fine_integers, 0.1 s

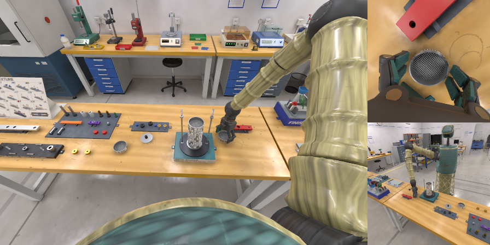R 643 -439 25, -1 0 -100, -96 -27 1, 94. Base. Head -15 46. Camera 128 -22 782, 67 -18 -72, -26 -97 0
64267,-43939,2549,25037,-18949,-105,9357,0,0,0,-2643,8055

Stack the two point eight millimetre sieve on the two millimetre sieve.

64276,-43959,2588,25041,-18947,-105,6754,4,1,3,-2635,8055
